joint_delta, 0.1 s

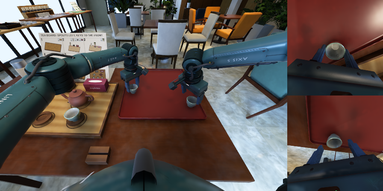R joints 118 35 -127 104 -89 78 -56, 486 -228 827, 17 -30 -94, 87 50 0, 80. L joints 90 7 -96 49 -86 85 -94, 598 63 790, 1 0 -100, -69 72 -1, 57. Torso joints 244. Base. Head 0 43. Camera 112 0 1178, 73 0 -68, 0 -100 0

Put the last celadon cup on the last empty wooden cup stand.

L500500500500500500500493 B500500500 E499499
